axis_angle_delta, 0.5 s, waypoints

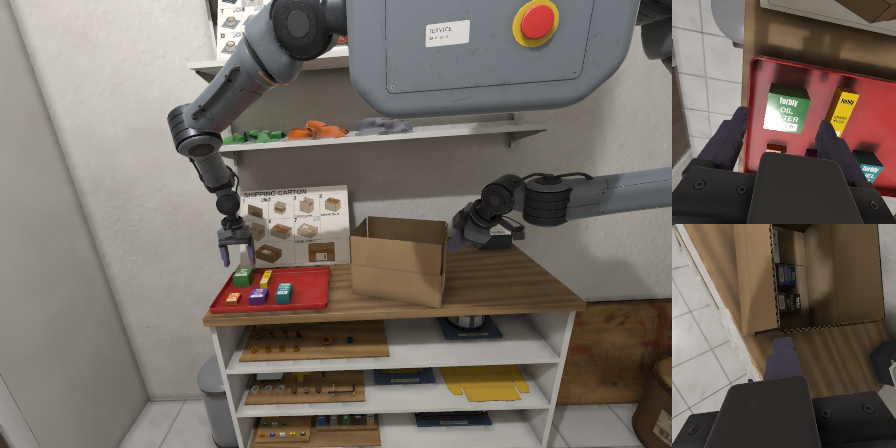R 250 -34 192, 50 37 -78, 86 -9 50, 0. L 328 631 84, 0 0 -100, 17 -99 0, 78. Base. Camera -547 89 545, 92 21 -34, 20 -98 -7

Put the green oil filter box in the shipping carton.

right position: 0.0 -0.1 0.0; gripper: 0.0
left position: 0.0 -0.3 -4.5; rotation: 0.51 -0.50 0.70 0.4
base: 0.0 0.0 0.0
